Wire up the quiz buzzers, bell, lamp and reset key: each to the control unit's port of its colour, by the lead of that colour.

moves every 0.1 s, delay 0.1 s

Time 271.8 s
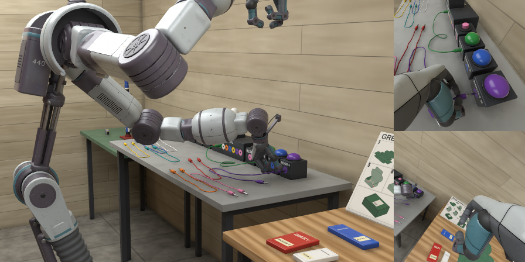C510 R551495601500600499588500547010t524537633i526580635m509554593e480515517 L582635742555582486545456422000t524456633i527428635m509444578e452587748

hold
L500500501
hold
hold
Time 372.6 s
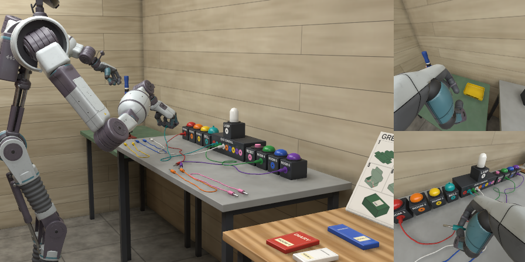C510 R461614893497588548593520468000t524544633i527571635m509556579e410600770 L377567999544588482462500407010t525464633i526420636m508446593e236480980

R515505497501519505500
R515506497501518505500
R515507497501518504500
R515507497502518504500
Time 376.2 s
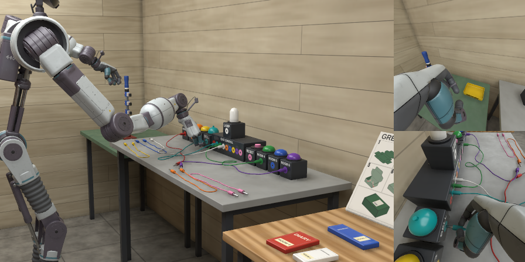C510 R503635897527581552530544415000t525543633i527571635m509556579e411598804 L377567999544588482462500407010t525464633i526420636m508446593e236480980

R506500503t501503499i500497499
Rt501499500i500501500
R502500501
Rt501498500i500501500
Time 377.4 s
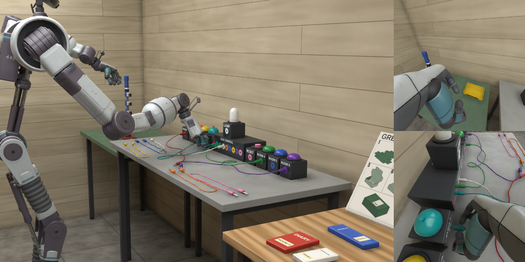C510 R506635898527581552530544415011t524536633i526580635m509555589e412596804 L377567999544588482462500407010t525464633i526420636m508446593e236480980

R488504494m500500502
R489502494
R493502496m500500501
hold
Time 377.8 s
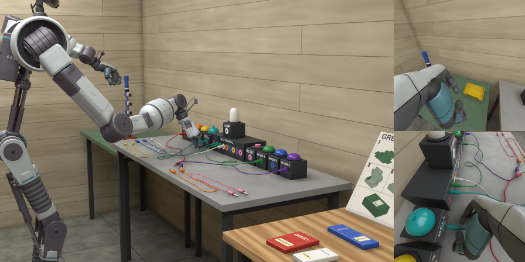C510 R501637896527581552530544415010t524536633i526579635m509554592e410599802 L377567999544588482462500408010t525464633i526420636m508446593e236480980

hold
R500501500t500501500i500499500
Rt500504500i501495500
hold
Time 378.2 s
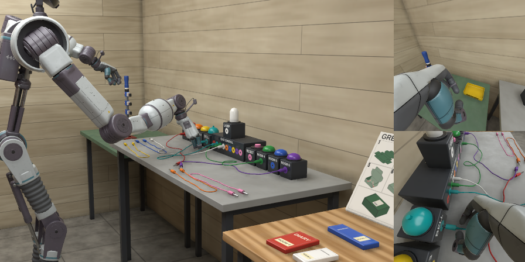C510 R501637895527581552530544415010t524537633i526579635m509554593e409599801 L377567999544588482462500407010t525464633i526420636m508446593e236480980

Rt500504500i501495500
Ri500496500
Rt500503500i500496500
Rt499503500i500495500
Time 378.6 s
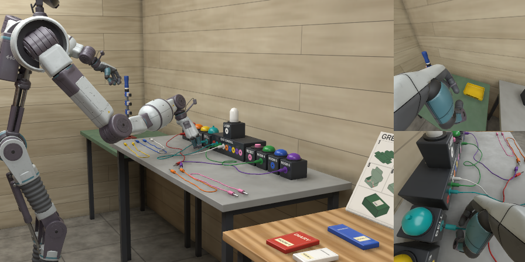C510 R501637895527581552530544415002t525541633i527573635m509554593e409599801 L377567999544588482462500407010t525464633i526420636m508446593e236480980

Rt500504500i501495500
Rt500504500i501495500
Rt500504500i500496500
R501500500t500504500i500496500
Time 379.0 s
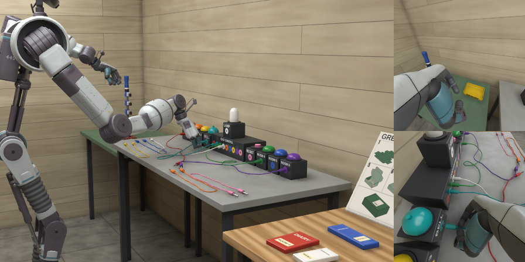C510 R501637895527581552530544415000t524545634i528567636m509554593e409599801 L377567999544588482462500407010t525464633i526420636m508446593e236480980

R504500502t500505499i501495499
R507500504t501504498i501496498
R510500506t502513493i502488493m500500497
R513500507t504522487i504480486m500499496
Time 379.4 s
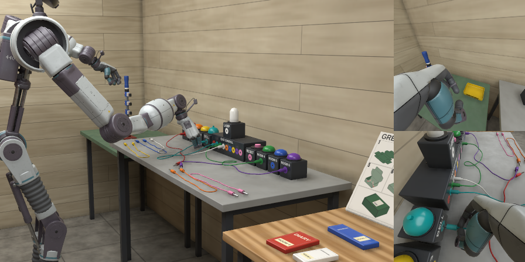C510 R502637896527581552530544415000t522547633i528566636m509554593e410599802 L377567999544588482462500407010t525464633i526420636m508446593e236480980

R514500508t506525485i505476483m500499496
R512501507m500500496
R509500505t508521488m500500496
Rm500500496
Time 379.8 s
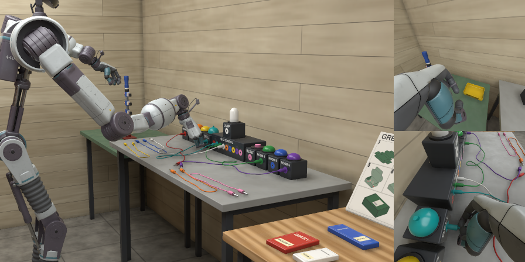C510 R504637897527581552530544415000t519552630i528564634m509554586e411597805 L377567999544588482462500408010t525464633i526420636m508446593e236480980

R509499504m500500496
Rm500500496
hold
Rm500501497
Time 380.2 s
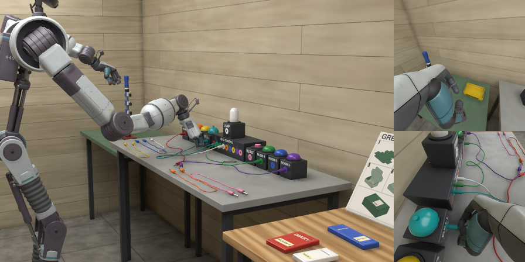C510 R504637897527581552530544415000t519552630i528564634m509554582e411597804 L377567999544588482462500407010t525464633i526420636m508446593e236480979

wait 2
Rm500501499
hold
R506499503
R501499500e503498498
R499499500e502499497
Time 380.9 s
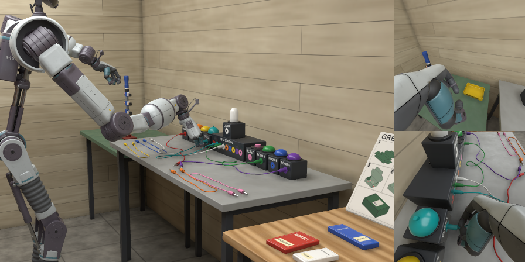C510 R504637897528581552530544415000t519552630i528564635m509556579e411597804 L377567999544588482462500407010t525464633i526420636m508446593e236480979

hold
Rt508517490i504482487m500500501
R500499501t506504497i501496495m500499506
Rt503490502i498512500m500499511
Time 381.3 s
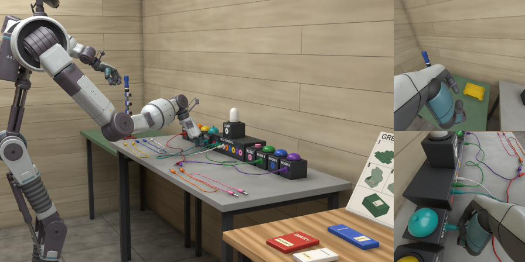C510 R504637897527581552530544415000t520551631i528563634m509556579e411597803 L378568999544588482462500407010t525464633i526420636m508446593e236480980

Rt503486504i498516501m500501509
Rt504485504i498516501m500500507
Rt503491501i499508501
Rt501498499i499501500
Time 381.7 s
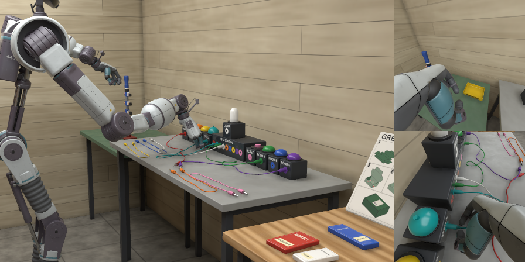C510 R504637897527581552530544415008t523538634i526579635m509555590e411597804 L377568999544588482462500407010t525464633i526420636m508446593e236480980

Ri500499500
R499496498i500499500
R498489494t500501500
R495483491499500500500
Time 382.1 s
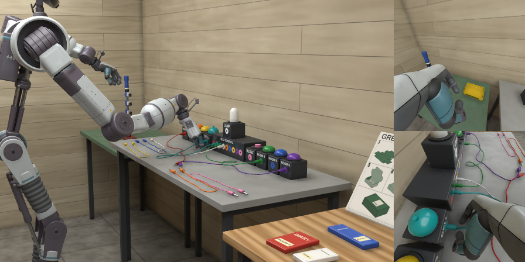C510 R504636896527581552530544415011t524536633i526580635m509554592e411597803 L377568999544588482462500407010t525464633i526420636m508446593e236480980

R490481489497500499500
R484481487495500498500
R479480486493500498500e500503488
R479481488493500498500e502501490
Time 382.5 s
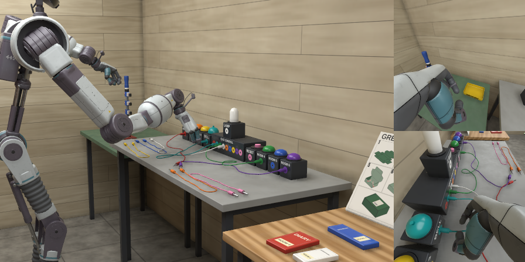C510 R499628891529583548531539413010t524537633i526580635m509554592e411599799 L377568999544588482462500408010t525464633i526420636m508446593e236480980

R483485491494500498500
R490491494496500499500
hold
R500500500499500500500
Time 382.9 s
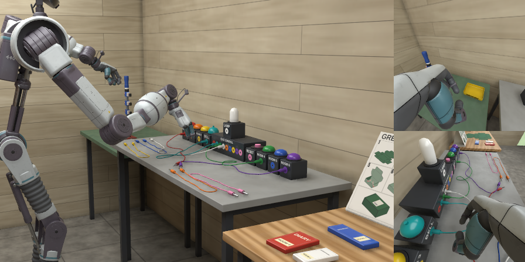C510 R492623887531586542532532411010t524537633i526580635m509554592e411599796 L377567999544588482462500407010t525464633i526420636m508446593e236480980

hold
hold
R499494494499498500500 L503503494500502500500
R497487485498494499500 L508507485500504500500
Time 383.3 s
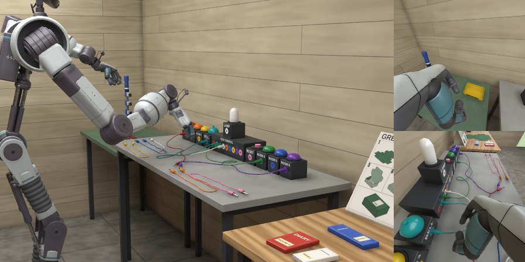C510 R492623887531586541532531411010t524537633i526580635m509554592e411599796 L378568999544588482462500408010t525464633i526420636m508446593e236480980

R495479473497489498500 L514514474500508500500
R492473464497486498500 L519519465500511500500
R491467458496484497500e509493445 L522522459500512500500
R491465457496482497500e510489441 L524522457500513500500
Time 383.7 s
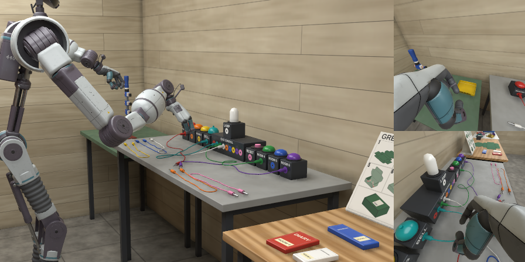C510 R490614875527587542547526416010t524537633i526580635m509554592e412599784 L384574997541588477451500413010t525464633i526420636m508446593e238488982

R491465456496482496500e508486440 L524523457500513500500
R491466456496482496500e504484441 L524523458500513500500
R491465457497482496500e503481440 L523522458500513500500
R491465457497482496500e501478439 L523522457500513500500
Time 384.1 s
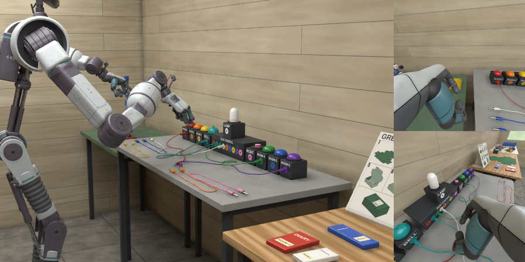C510 R485600858521588543568518429010t524537633i526580635m509554592e416594759 L394583979536588470435500424010t525464633i526420636m508446593e243510986

R491466456497482496500e498475437 L524524456499513500500
R491465455498482495500e495471436 L525522457499513500500
R490466456498482495500e491467434 L524523457500513500500
R490467456498482495500e487462433 L523524456500513500500
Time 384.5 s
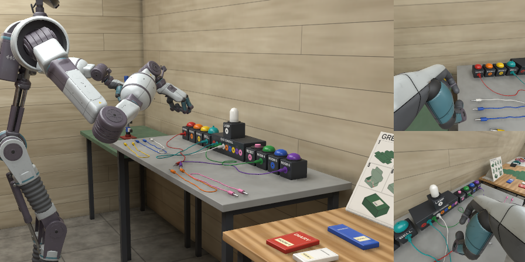C510 R481584837516589544587509451010t524537633i526580635m509554592e414580727 L405594958528588462421500439010t525464633i526420636m508446593e254539985

R491464456499483495500e483455433 L523522457500513500500
R491467457500483496500e479450432 L524523457500513500500
R492472464500485496500 L524524457500513500500
R494479472500489497500 L524524457500513500500e533533491
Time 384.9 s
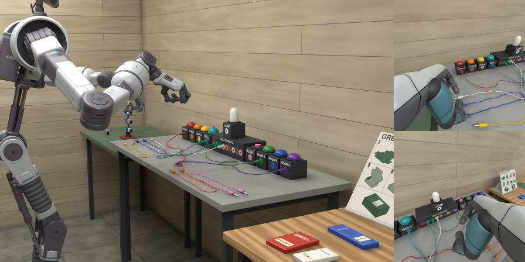C510 R477572822512588545595502470010t524537633i526580635m509554592e409566706 L413602942522588459412500453010t525464633i526420636m508446593e263552982

R497486484500493498500 L524522458500513499500e534529490
R500494494 L524523458500513500500e535528489
L524524458499512500500
L524521459500512500500
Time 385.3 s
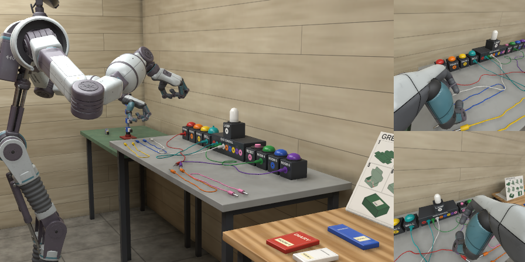C510 R476567817510588546598500479010t524537633i526580635m509554592e404554694 L424613922513588455404500473010t525464633i526420636m508446593e282569977

L519518465500510500500
L514513473500508500500
L508508484500505499500
hold
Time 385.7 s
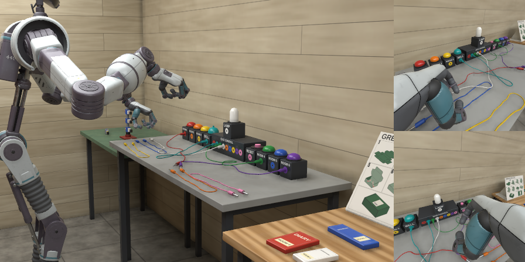C510 R476567816510588546598500479010t524537633i526580635m509554592e404554694 L430619910507588454401500485010t525464633i526420636m508446593e292575972

hold
hold
hold
hold
B500497500
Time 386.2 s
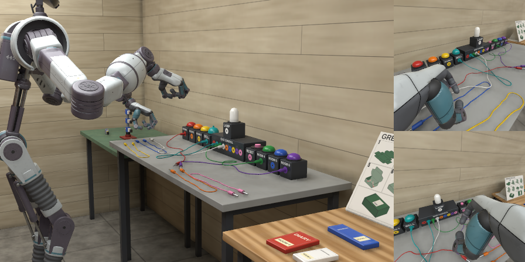C510 R476567816510588546598500479010t524537633i526580635m509554592e404554694 L430619910507588454401500485010t525464633i526420636m508446593e292576972

B500494500
B500490500
B500487500
B500484500
